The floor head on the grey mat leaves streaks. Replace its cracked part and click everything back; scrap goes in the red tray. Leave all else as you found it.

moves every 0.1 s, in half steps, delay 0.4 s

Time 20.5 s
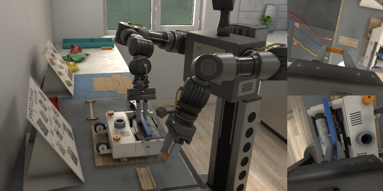C521 R503635530507594467402500480013e482561611 L520627447466594493480500598049e604556463

R504516502
hold
hold
hold
hold
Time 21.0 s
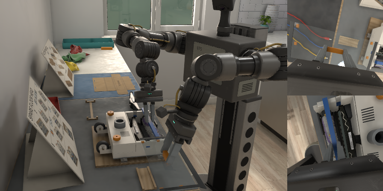C521 R510639531507594467402500479013e482563610 L520627447466594493480500598049e604556463

R498500501500500500517
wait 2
R500500500
R500490500500500500540
R500476500500502500540
R497466500500510500540
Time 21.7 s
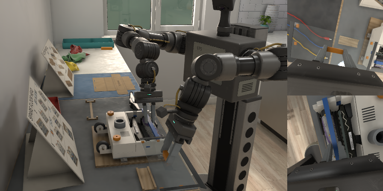C521 R510639531507594467402500479025e482564610 L521627447466594493480500598049e604556463

R493470498500522500500
R490478498500532500500
R486486496498538501500
R486492496498540501500
R486496496498540501500
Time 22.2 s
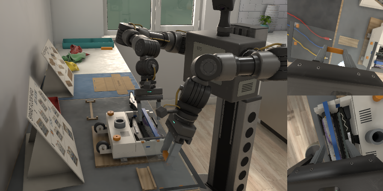C521 R510635531506594467402500482073e483561610 L521627447466594493480500598049e604556463

R485498497500540500500e512490487
R485500497499540498500e517476489
R486500499498540501500e521474485
R487498497498540501500e520482483
R486498499498540501500e521484482
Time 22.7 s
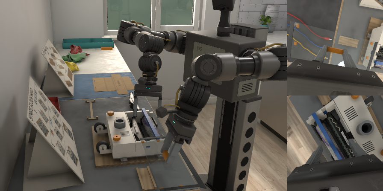C521 R506632530495594466401500514084e485559608 L521627447466594493480500598049e604556463

R486500499498540501500e526476481
R486500499500540500500e530472480
R486498499500540500500e533472477
R487500500500540500500e530484477
R487500500500538503500e533484477
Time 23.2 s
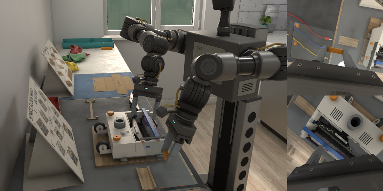C521 R503632529483593469412500548084e489554604 L521627447466594493480500598049e604556463

R487502500500540503500e535486476
R487500497498540501500e533490475
R489502499500540500500e535492473
R487506500500540500500e533496475
R487510500498538501500
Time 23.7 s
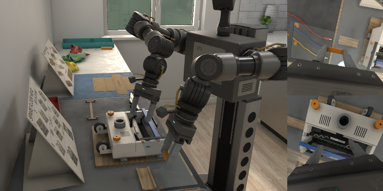C521 R499632529473593477435500576084e497549599 L521627447466594493480500598049e604556463

R488518502500536503500
R491526502501530502500e525514477
R496532501500518500500e520510480
R497526500500508500500
R498514501
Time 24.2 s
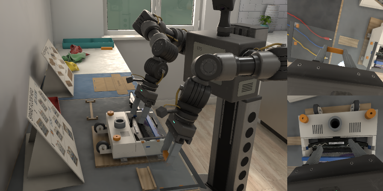C521 R496633528466593487465500594084e505548592 L521627447466594493480500598049e604556463

hold
R501500502
hold
hold
hold
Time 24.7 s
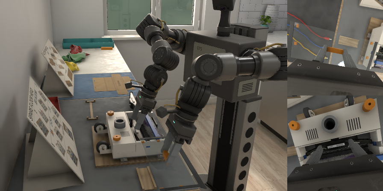C521 R494639528464593493480500598084e509551588 L521627447466594493480500598049e604556463

R500508500
R500518500
R500524500
R500522500498500501500
R500518500
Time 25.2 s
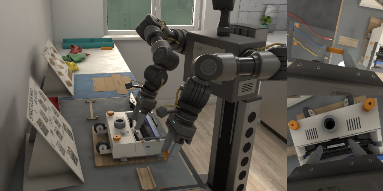C521 R494640528464593493480500598084e509551588 L521627447466594493480500598049e604556463

R501514502
hold
hold
R498500501500500500460
R498500501500500500460
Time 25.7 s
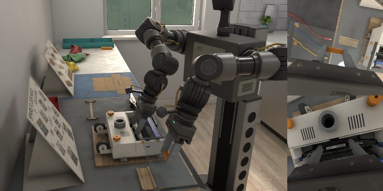C521 R494645528463593492480500598084e508554587 L521627447466594493480500598049e604556463

R500500500500500500460
R500500500500500500460
R500500500500500500490
R500500500500500500490
R500500500500500500490
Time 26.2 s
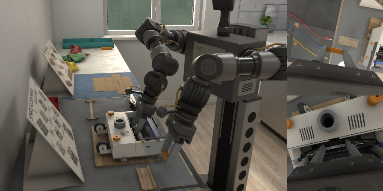C521 R494645528463593492480500598063e508555587 L521627447466594493480500598049e604556463

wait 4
R501484502
R500466503
R498446501
R501434502
R501426502
R498424504
R482422515
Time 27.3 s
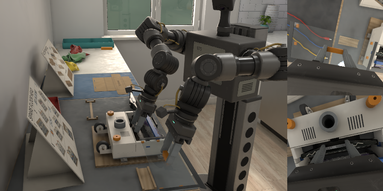C521 R494642528463593492480500598063e509553588 L520627447466594493480500598049e604556463

R462420529500498500500e494436542
R440442550e478438558
R423472564500498500500e456460566
R414494572500498500500e439482570
R411502572500496500500e437492571
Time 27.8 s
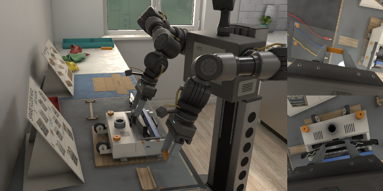C521 R493624529463593492480500598063e510542592 L521627447466594493480499598049e604556463

R414506572e437500571
R414506572500498500500e438508573
R413504573500498500500
R411506572
R412506569500496500500
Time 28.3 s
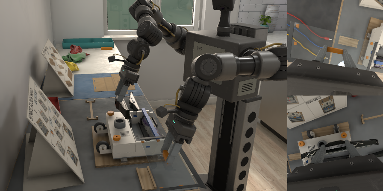C521 R474617544463593491477500597063e499532609 L520627447466594493480500598049e604556463

R412506566
R408504564
R407504560500498500500
R404504557500496500500
R401506557500496503500e468536543
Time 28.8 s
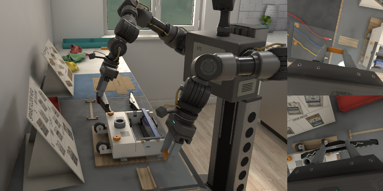C521 R452619562464593490475500597063e485535627 L520627447466594493480500598049e604556463

R402506554e470540533
R401506550498498501500e474542522
R398506546500496500500e480542504
R397508545e485548492
R400508542e490554472
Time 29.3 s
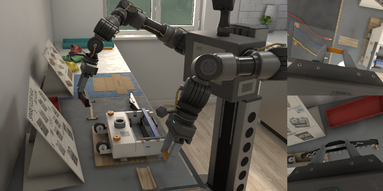C521 R427620577464593489472500596063e477541639 L521627447466594493480500598049e604556463

R404514541501498502500e495564447
R416530537e498574436
R432548525498498501500e503584435
R455558515e501576457
R475560508500498503500e499562480
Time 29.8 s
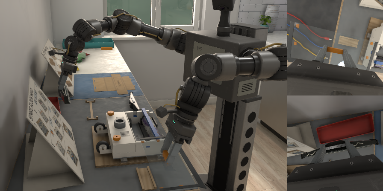C521 R401622589465593488470501595063e472553639 L521627447466594493480500598049e604556463

R491554502e499544493
R498542501e499530498
R500524500e498512504
Re498502504
hold
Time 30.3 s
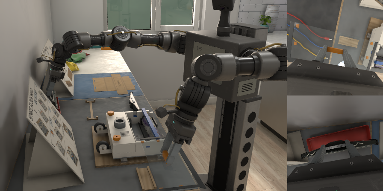C521 R386634596465593488468500595063e472571627 L520627447466594493480500598049e604556463

hold
hold
R500514500
R499528498
R497542500
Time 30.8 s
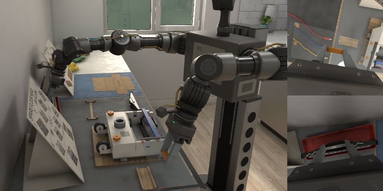C521 R386640596464592487468500595063e471575627 L521627447466594493480500598049e604556463

R497542500
R500534500
R500520500
R500508500
hold
R500502500
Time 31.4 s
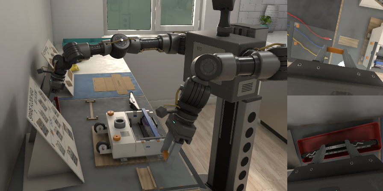C521 R385647596464593488468500595063e471580626 L520627447466594493480500598049e604556463

hold
hold
R500502500500500500519
hold
hold
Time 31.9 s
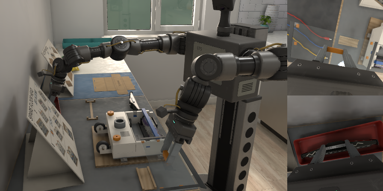C521 R385650595464593488468500595063e471582626 L521627447466594493480500598049e604556463

hold
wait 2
R500494500500500500508
R500478500
R508458504499502498500
R527438511500502497500
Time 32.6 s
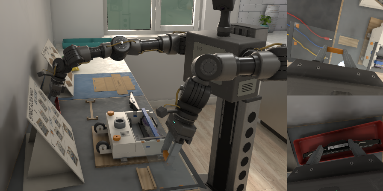C521 R385650595464593488468500595082e471582626 L521627447466594493480500598049e604556463

R554444517502502493500
R578464521502502490500
R593486527502502490500
R603494529502502490500
R609498531503502487500
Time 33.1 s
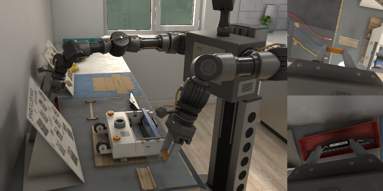C521 R387643596465593488469500595090e470574630 L520627447466594493480499598049e604556463

R612500531504502486500e504466573
R612502531504504486500e509460560
R615504531504504486500e511460551
R615504534503504485500e510472546
R612504534503504485500e512470539
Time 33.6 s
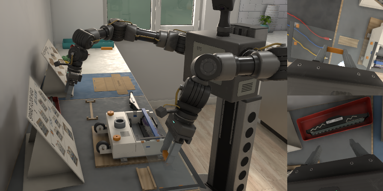C521 R410638602471595491471501596090e466563657 L520627447466594493480500598049e604556463

R614504533504504486500e511474535
R615504531504504486500e510478531
R614502533504504486500
R612502531506504485500e508484522
R612502531504504483500e512474514
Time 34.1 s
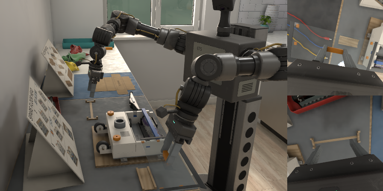C521 R438638610481598494473501596090e468554671 L521627447466594493480500598049e604556463

R614502533504506486500e512474511
R612504531504506486500e508484509
R603514529504504486500e503496500
R583524524503502487500
R550532516
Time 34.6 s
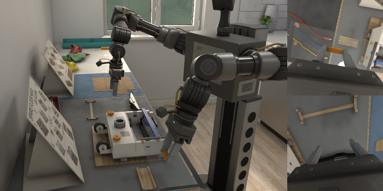C521 R466638618491600497476501597090e471548677 L520627447466594493480500598049e604556463

R521534506502502496500
hold
R503508500
hold
hold
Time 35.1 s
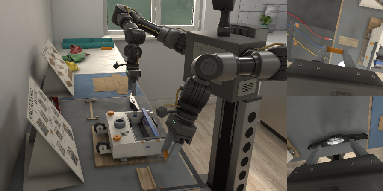C521 R488642624499600499479501598090e471548678 L521627447466594493480500598049e604556463

R501510502502500499490
R500522500
R500530500
R501530502
R501524502
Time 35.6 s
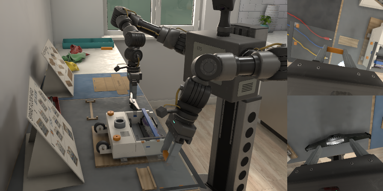C521 R489644624499600500480500598090e470550676 L521627447466594493480500598049e604556463

R501516502
R500508500
hold
hold
R500500500500500500460
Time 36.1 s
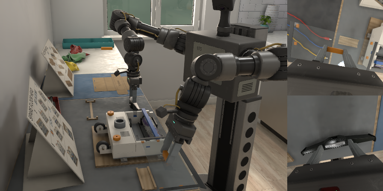C521 R489651624500600500480500598080e468555674 L521627447466594493480500598049e604556463

R500500500500500500460
R500500500500500500460
hold
R500500500500500500460
R500502500500500500490
R500502500500500500490
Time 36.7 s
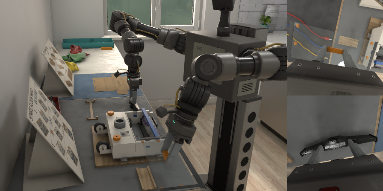C521 R489652624500600500480500598073e468555674 L521627447466594493480500598049e604556463

R500502500500500500490
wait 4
R500486500
R500468500
R501448502
R503434500e520448520
R502418496e527436519
R500406487e532434513
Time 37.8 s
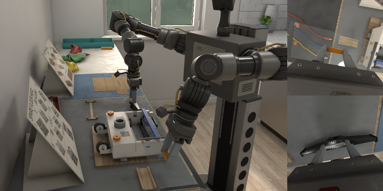C521 R489651624500600500480500598063e468555674 L521627447466594493480500598049e604556463

R502410462500500500500e527438488
R504428436e521446454
R506456411499500498500e511462423
R506478395
R507492390497500500500
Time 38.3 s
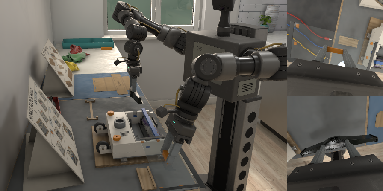C521 R489633623500600500480500598063e474542679 L521627447466594493480500598049e604556463

R507496390
R506498393
R508498391497500500500e519500401
R507498390e524500404
R507496390496500501500e528504406
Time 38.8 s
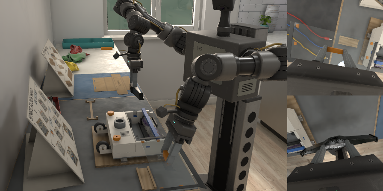C521 R491622601501600499480501598063e477533659 L521627447466594493480500598049e604556463

R507496390e532506408
R507496390e538510408
R505498391497500500500e543512409
R505498391
R505496391496500501500
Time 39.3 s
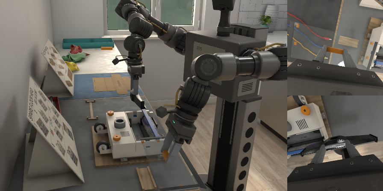C521 R493622573501600498480502598063e483534633 L521627447466594493480500598049e604556463

R506498393
R506512404
R504526421
R500536453
R499536483
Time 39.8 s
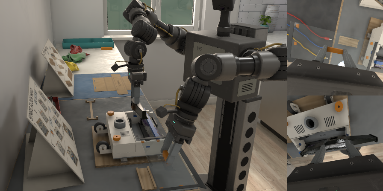C521 R495621545501600496480504598063e495537609 L521627447466594493480500598049e604556463

R497522500
R498508504
hold
hold
hold
